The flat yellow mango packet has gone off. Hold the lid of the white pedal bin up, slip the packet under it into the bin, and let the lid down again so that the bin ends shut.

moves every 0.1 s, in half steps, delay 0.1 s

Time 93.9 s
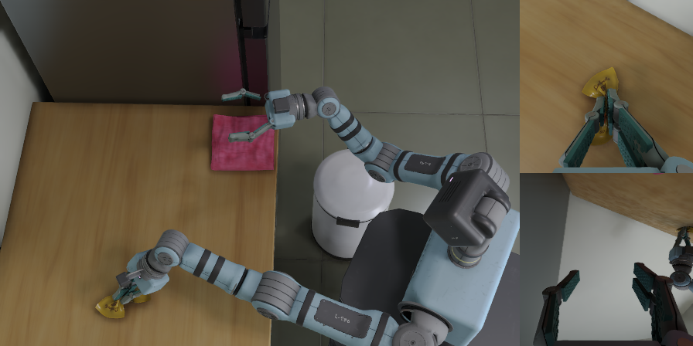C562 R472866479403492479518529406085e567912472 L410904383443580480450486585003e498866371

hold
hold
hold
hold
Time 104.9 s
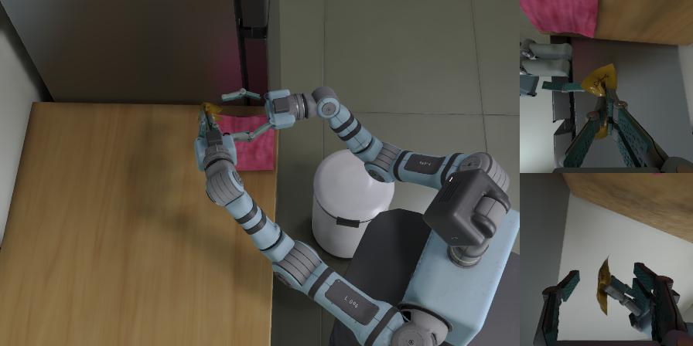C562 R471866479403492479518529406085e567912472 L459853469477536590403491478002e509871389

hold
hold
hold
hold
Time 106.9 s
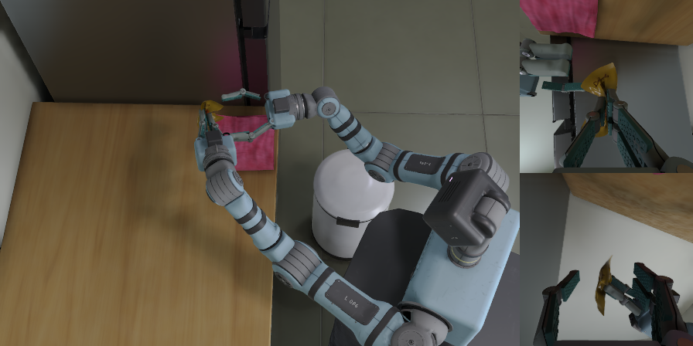C562 R471866479403492479518529406085e567912472 L459853469477536590403491478002e509871389

hold
hold
hold
hold
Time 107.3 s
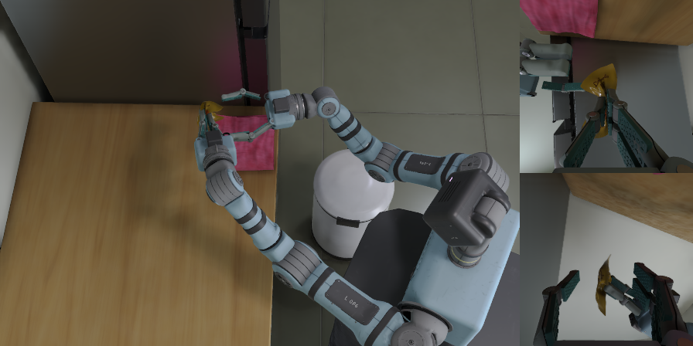C562 R471866479403492479518529406085e567912472 L459853469477536590403491478002e509871389

hold
hold
hold
hold
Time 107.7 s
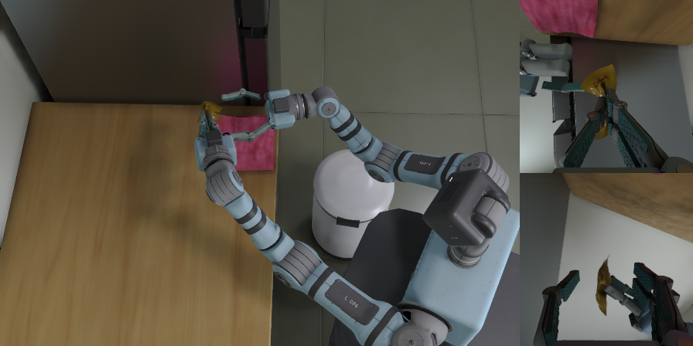C562 R471866479403492479518529406085e567912472 L459853469477536590403491478002e509871389

hold
hold
hold
hold
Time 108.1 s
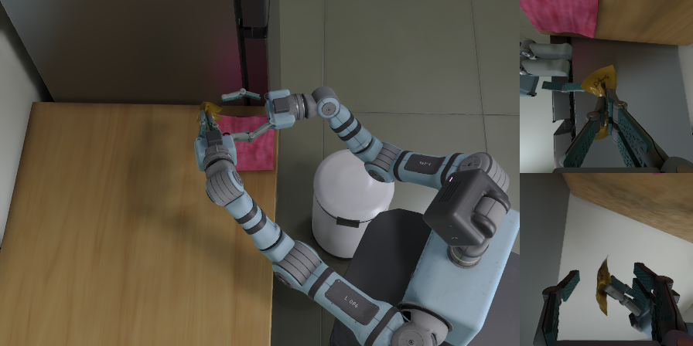C562 R471866479403492479518529406085e567912472 L459853469477536590403491478002e509871389

hold
hold
hold
hold
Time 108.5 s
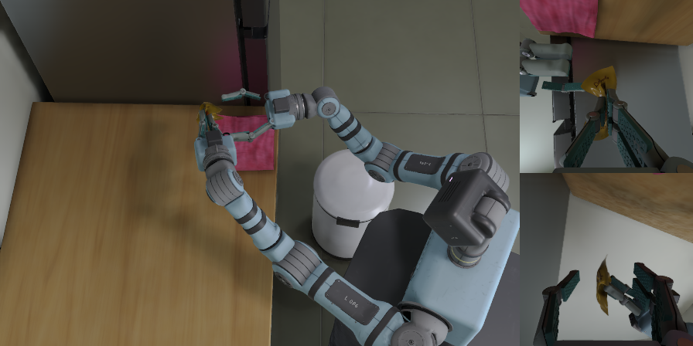C562 R471866479403492479518529406085e567912472 L459853469477536590403491478002e509871389

hold
hold
hold
hold
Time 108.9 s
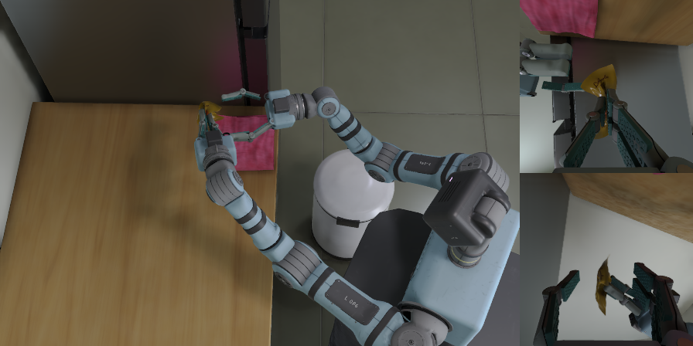C562 R471866479403492479518529406085e567912472 L459853469477536590403491478002e509871389

hold
hold
hold
hold
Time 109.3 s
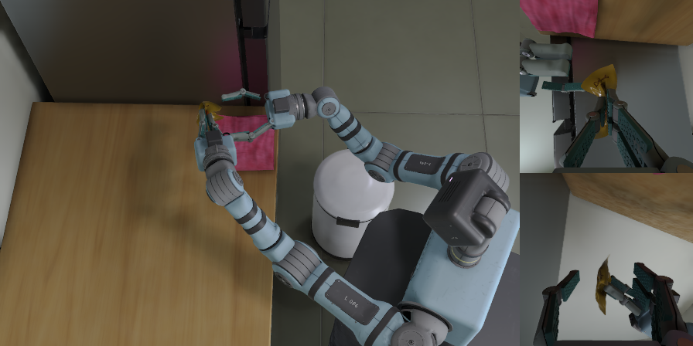C562 R471866479403492479518529406085e567912472 L459853469477536590403491478002e509871389

hold
hold
hold
hold
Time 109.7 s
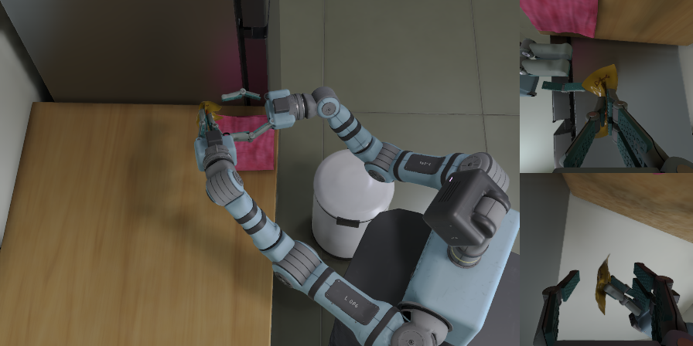C562 R471866479403492479518529406085e567912472 L459853469477536590403491478002e509871389

hold
hold
hold
hold
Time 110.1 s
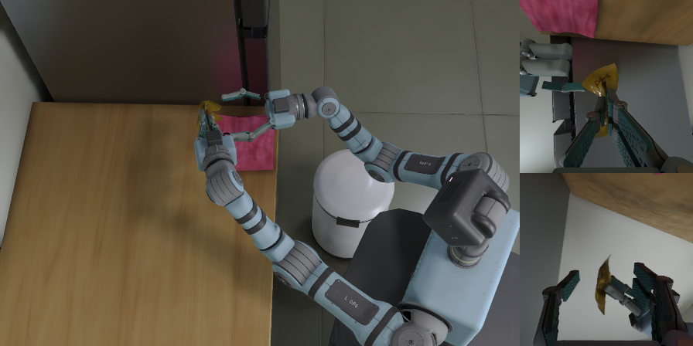C562 R471866479403492479518529406085e567912472 L459853469477536590403491478002e509871389

hold
hold
hold
hold
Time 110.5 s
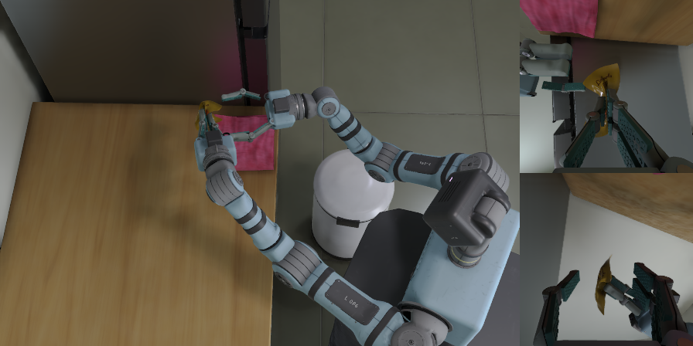C562 R471866479403492479518529406085e567912472 L459853469477536590403491478002e509871389

hold
hold
hold
hold
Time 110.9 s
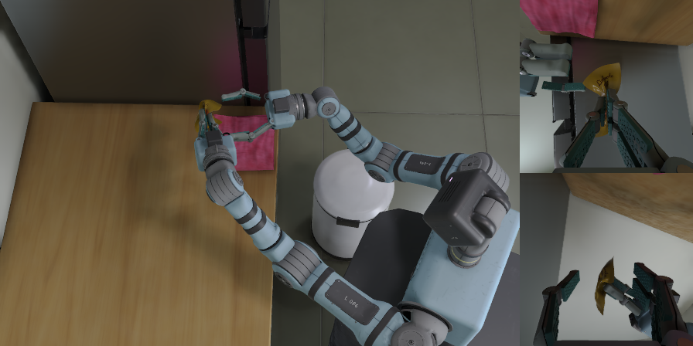C562 R471866479403492479518529406085e567912472 L459853469477536590403491478002e509871389

hold
hold
hold
hold
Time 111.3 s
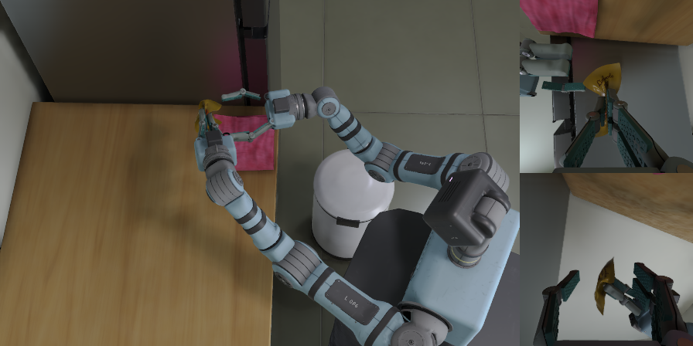C562 R471866479403492479518529406085e567912472 L459853469477536590403491478002e509871389

hold
hold
hold
hold
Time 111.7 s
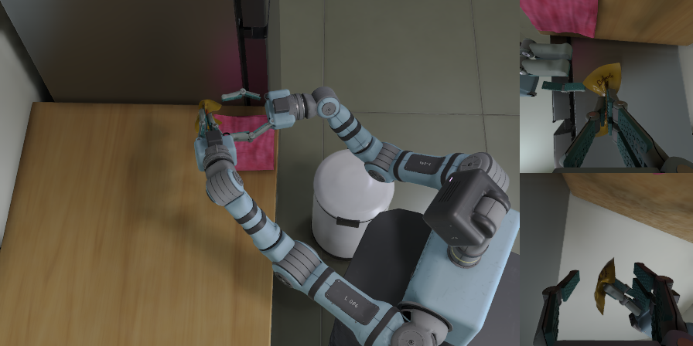C562 R471866479403492479518529406085e567912472 L459853469477536590403491478002e509871389

hold
hold
hold
hold
hold
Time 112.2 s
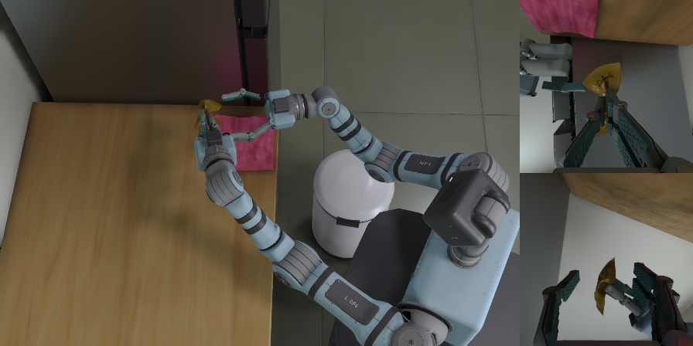C562 R471866479403492479518529406085e567912472 L459853469477536590403491478002e509871389

hold
hold
hold
hold
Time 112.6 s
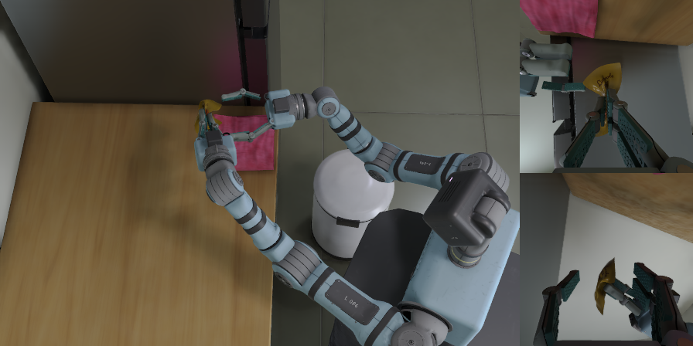C562 R471866479403492479518529406085e567912472 L459853469477536590403491478002e509871389

hold
hold
hold
hold
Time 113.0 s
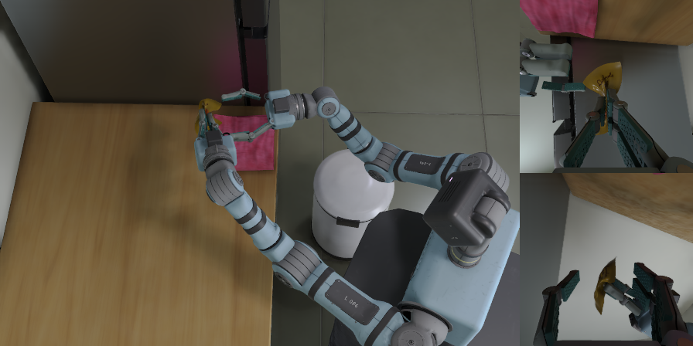C562 R471866479403492479518529406085e567912472 L459853469477536590403491478002e509871389

hold
hold
hold
hold
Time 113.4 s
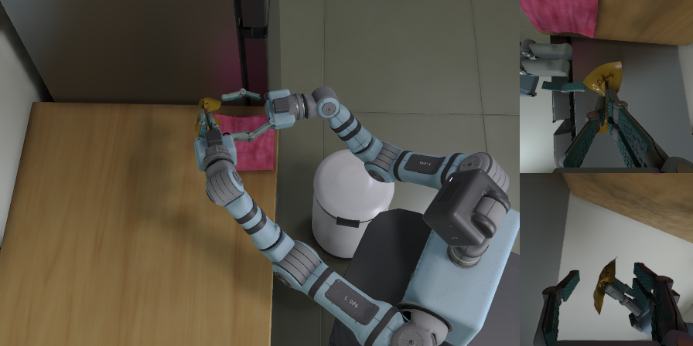C562 R471866479403492479518529406085e567912472 L459853469477536590403491478002e509871389

hold
hold
hold
hold
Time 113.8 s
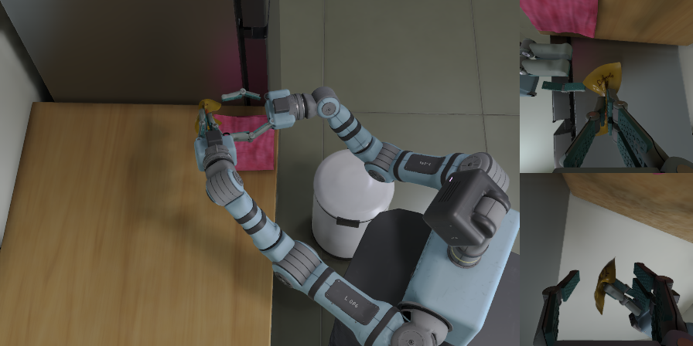C562 R471866479403492479518529406085e567912472 L459853469477536590403491478002e509871389

hold
hold
hold
hold
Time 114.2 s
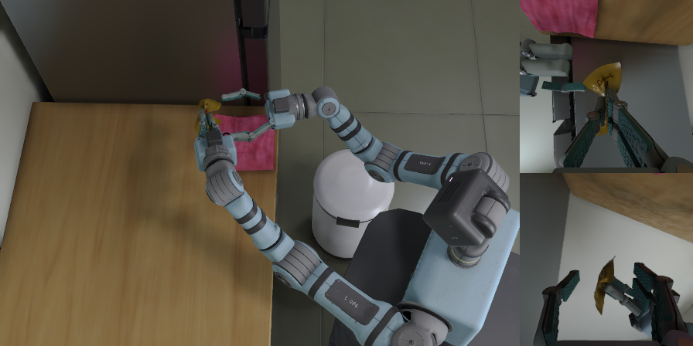C562 R471866479403492479518529406085e567912472 L459853469477536590403491478002e509871389

hold
hold
hold
hold
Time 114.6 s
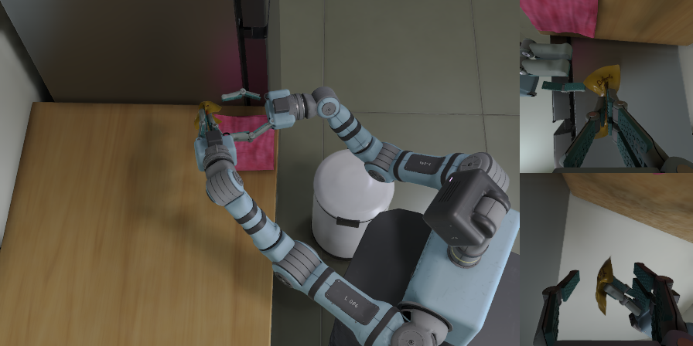C562 R471866479403492479518529406085e567912472 L459853469477536590403491478002e509871389

hold
hold
hold
hold
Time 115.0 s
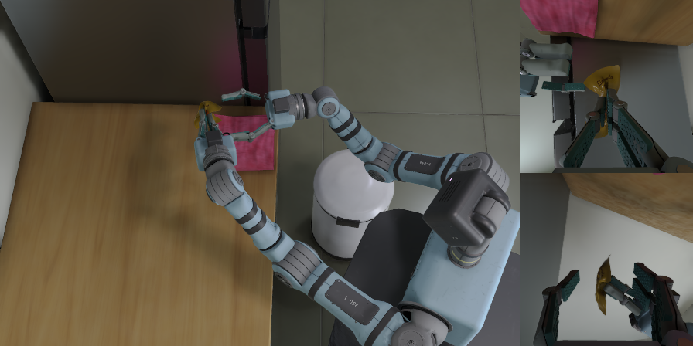C562 R471866479403492479518529406085e567912472 L459853469477536590403491478002e509871389

hold
hold
hold
hold
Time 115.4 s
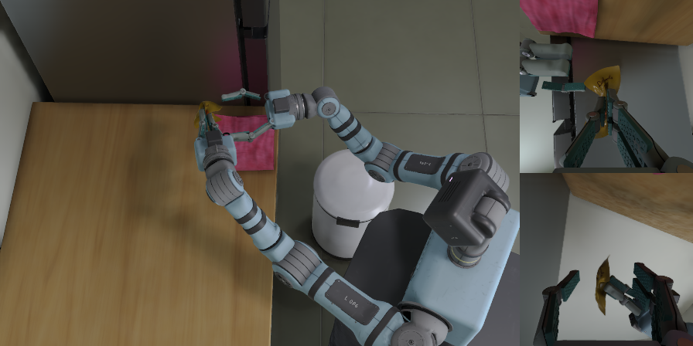C562 R471866479403492479518529406085e567912472 L459853469477536590403491478002e509871389

hold
hold
hold
hold
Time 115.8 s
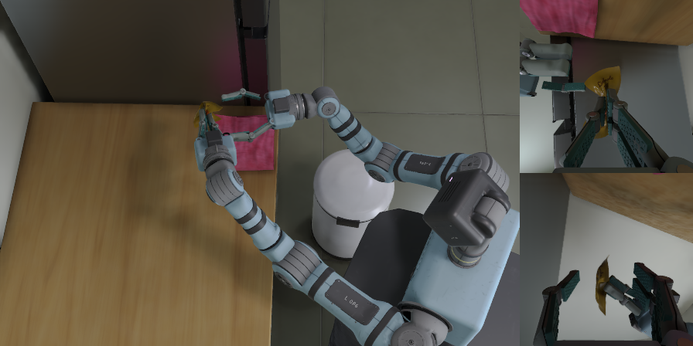C562 R471866479403492479518529406085e567912472 L459853469477536590403491478002e509871389

hold
hold
hold
hold
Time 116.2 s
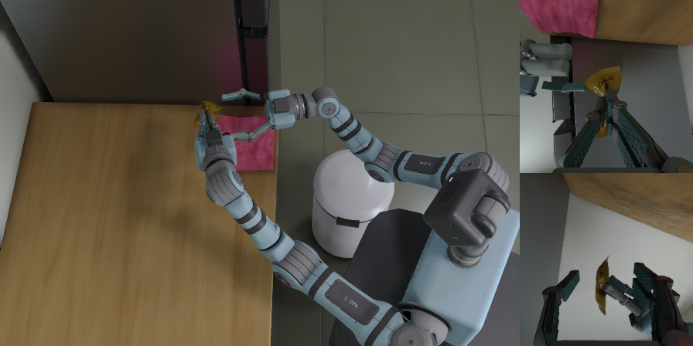C562 R471866479403492479518529406085e567912472 L459853469477536590403491478002e509871389

hold
hold
hold
hold
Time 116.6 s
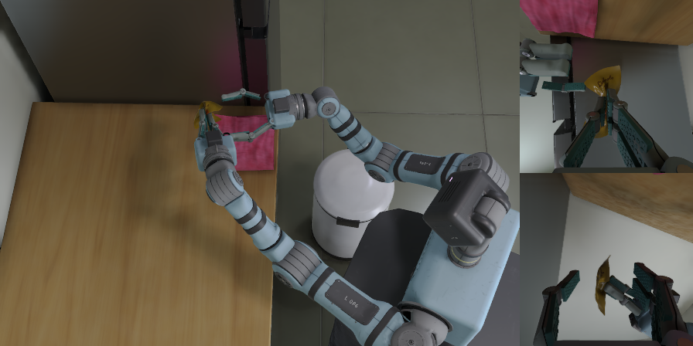C562 R471866479403492479518529406085e567912472 L459853469477536590403491478002e509871389

hold
hold
hold
hold
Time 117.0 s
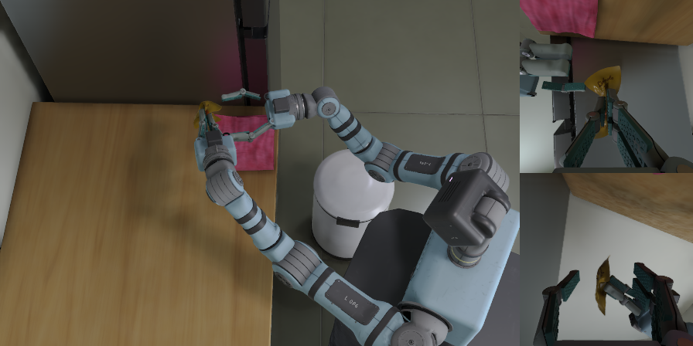C562 R471866479403492479518529406085e567912472 L459853469477536590403491478002e509871389

hold
hold
hold
hold
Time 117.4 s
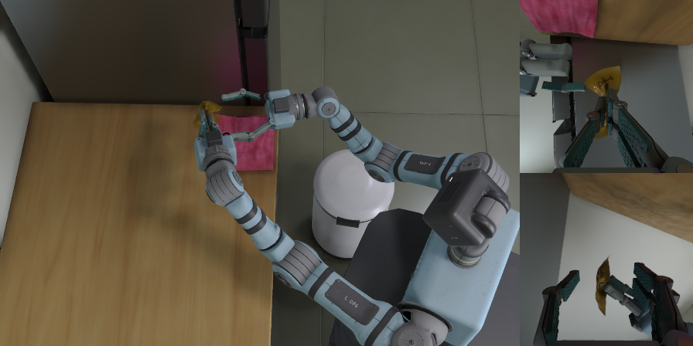C562 R471866479403492479518529406085e567912472 L459853469477536590403491478002e509871389

hold
hold
hold
R476494487503494483500
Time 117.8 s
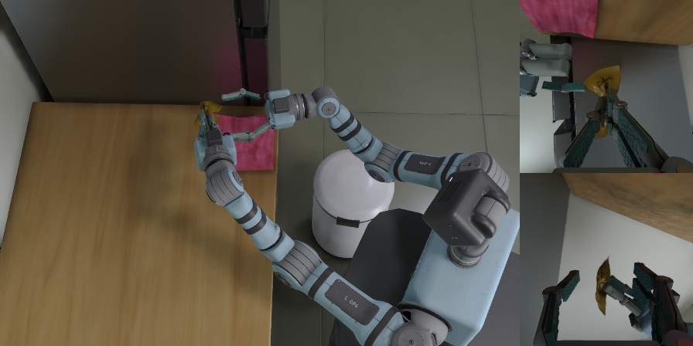C562 R471866479403492479518529406085e567912472 L459853469477536590403491478002e509871389

R452490477503488466500
R446488472504486460500
R450490471505488462500
R457494477503492476500
